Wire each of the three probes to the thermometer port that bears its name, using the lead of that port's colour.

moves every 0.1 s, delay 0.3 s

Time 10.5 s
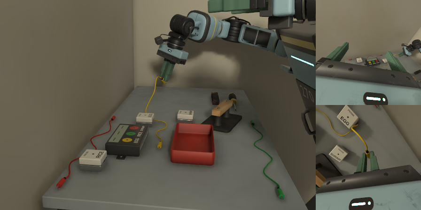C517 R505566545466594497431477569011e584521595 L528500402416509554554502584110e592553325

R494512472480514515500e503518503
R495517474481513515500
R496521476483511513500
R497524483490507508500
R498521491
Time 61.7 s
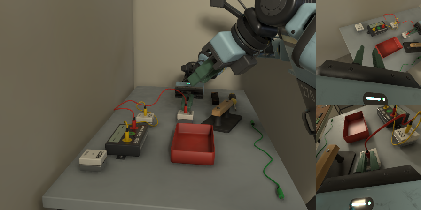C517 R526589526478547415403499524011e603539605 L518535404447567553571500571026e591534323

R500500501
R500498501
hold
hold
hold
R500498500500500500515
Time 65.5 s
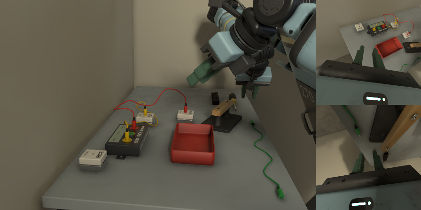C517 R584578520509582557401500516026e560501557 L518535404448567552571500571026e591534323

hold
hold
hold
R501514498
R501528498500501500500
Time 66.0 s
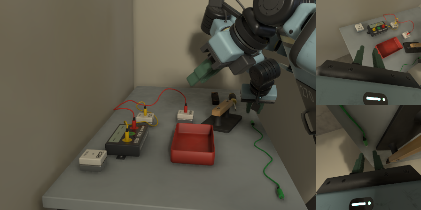C517 R588589519510579561401500517026e554508547 L518535404448567553571500571026e591534323

R501527499
R500519499
R500511500
hold
R500501500
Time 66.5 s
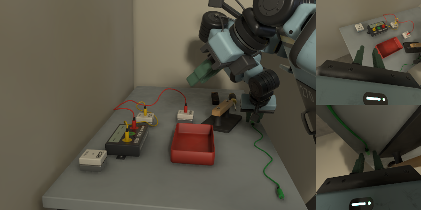C517 R588598518511579561402500518026e551516544 L518535404448567553571500571026e591534323

hold
R500501500500500500474
hold
hold
hold
R500498500
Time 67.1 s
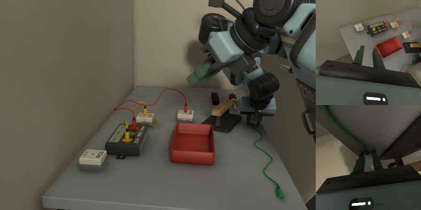C517 R588600518511579561402500518016e551518543 L518535404448567553571500571026e591534323

R497479498
R491457496499501501500
R481449491497503503500e517457519
R472450487494506506500
R464456482489510512500
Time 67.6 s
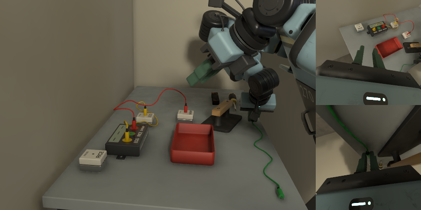C517 R587594517511579560402500518010e551515544 L518535404448567553571500571026e591534323

R459464480484514517500
R454471477482517519500
R451476475482517520500e514488516
R448482473482516520500e509492509
R445486472481516520500e505496504
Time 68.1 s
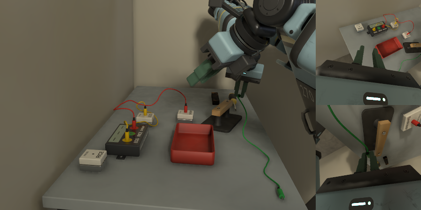C517 R568570508502591542409484537010e563496557 L518535404448567553571500571026e591534323

R443490471481516521500
R442494471481517521500
R443499470481517520500
R444503471481516521500
R447507472481516521500
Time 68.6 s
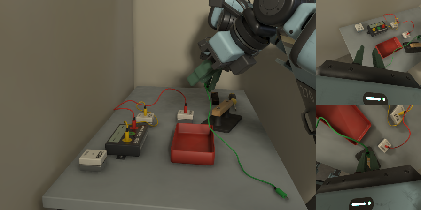C517 R538561494474596513435472571010e567493561 L518535404448567553571500571026e591534323

R450510473481516521500e486516485
R453515475481516521500e485519483
R458519478481516520500
R464526480483514517500
R469531483487511514500
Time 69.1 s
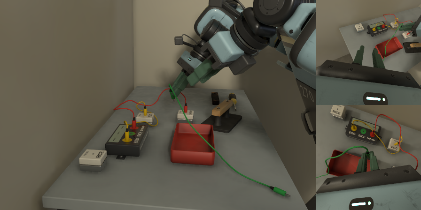C517 R508563480440580496471483594010e560500556 L518535404448567552571500571026e591534323

R480531489493506509500
R491527494e494518490
R498517497e497509494
hold
hold
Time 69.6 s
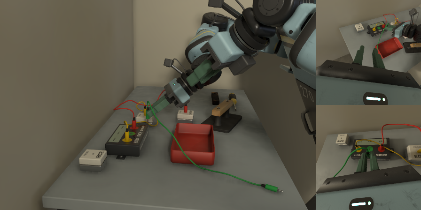C517 R492578472421562494492500600010e552516547 L518535404448567553571500571026e591534323

hold
hold
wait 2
R485502500
R471505500
R471508500
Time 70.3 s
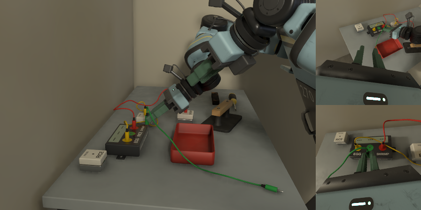C517 R491580472421561494492500600010e551518545 L518535404448567553571500571026e591534323

R478509500e498507494
R488507500e499503496
R497506500
R500507500
R500508500
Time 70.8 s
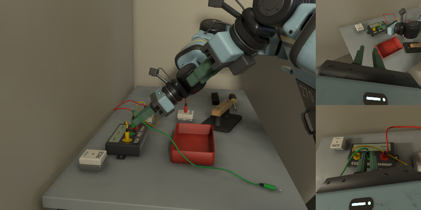C517 R480583472421562494492500600010e550522542 L518535404448567552571500571026e591534323

hold
hold
hold
R500509500
R500515500
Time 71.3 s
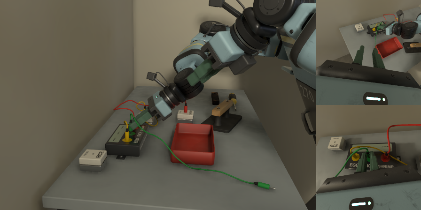C517 R479586472421561494492500600010e550524542 L518535404448567553571500571026e591534323

R501517500
R502520500
hold
R501515500
hold
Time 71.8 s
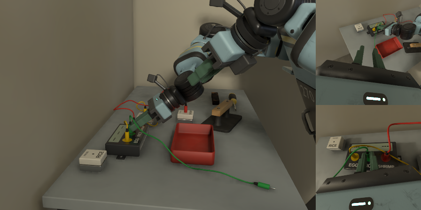C517 R479588472420559494492500600010e549526542 L518535404447567553571500571026e591534323

hold
R501507500
R501500500e500494498
R501499500e500494498
R501498500500500498500e500497499
Re500498499
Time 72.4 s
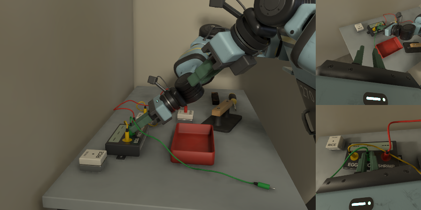C517 R479588472420560494492500600010e549527542 L518535404448567552571500571026e591534323

hold
R501498500500500500516
hold
R501499500
hold
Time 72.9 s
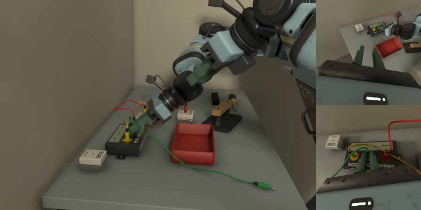C517 R479588472421562494492500600010e549525541 L518535404448567553571500571026e591534323

hold
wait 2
R514486502 L513503502495499493500
R528470505500499500500 L525506504490497485500
R532459509500496500500e511467526 L528508506488497482500
R531456514501491499500 L525511505487497480500
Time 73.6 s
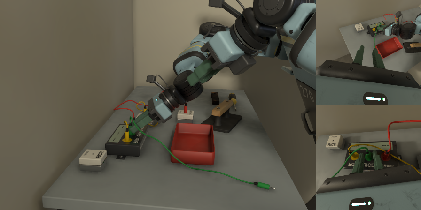C517 R479588472421562494492500600026e549525541 L518535404448567553571500571026e591534323

R528456520501486498500 L524513504486496479500
R527459527501484497500e530471552 L524515504485496479500
R526462534501484497500e537475554 L525516504485497480500e474491518
R525465538501485497500e542481555 L525518504486497480500e481486514
R524470542501486498500e546489553 L525521504486496480500e484485513
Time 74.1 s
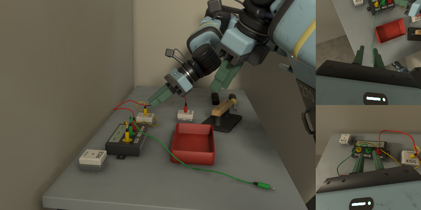C517 R495567478424562484479499598026e557510557 L532540406471590531565495576026e576532330

R524474546500488498500e550496551 L524523504486496479500e485486513
R524478548500489498500 L523525504486496479500e486488512
R523480549501490498500e549519545 L521527504486496480500e485490513
R523483550501492498500e548528540 L520530503486496480500e485493515
R523484551500494498500e547532534 L518532503487496480500e485494516
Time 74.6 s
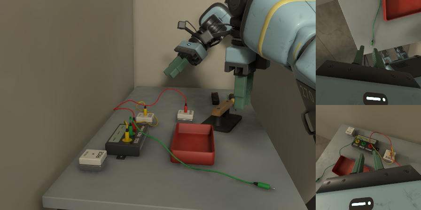C517 R509549499433566466454500589026e581501586 L545551407506600503557494582026e566526338

R523486552500496499500 L517536503487497480500e483495519
R522488552 L515539503487497482500e482495521
R519491545 L512543502491497487500e485502518
R515493536 L509543501495498493500e490512510
R509495520 L506536499e494515506
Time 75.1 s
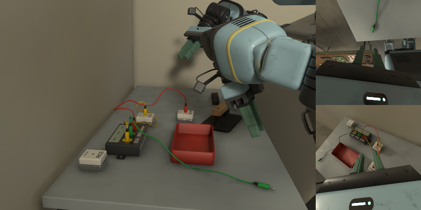C517 R523539526439566457443500582026e609515605 L556568409543588478550498587026e557522348

R503499507 L503527499
L500514500
L499505500500500500500
L500500501
hold
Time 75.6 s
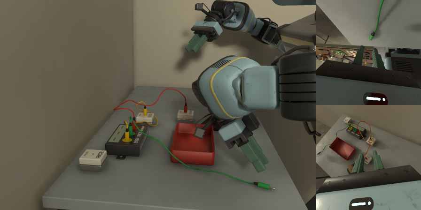C517 R530536542439567457443500582026e622523609 L560588409554579471547500588026e552526353

R500500500500499500500
hold
L501507500500502500500
L504519501500506500500
L505525501500507500500
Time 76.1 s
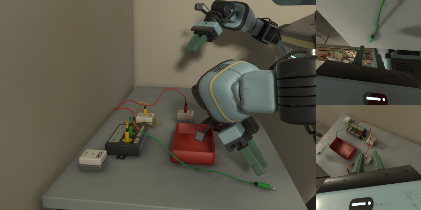C517 R530536542439567457442500582026e622523609 L560589409554579471547500588026e552527353

L502522501
L500515500
hold
hold
L500502500
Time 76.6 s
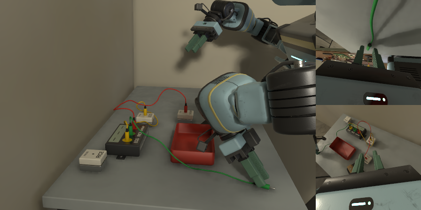C517 R530536542439567457442500582026e622523609 L561598410552579467553500585026e550532356

hold
L500502500500500500474
hold
hold
hold
L498490500
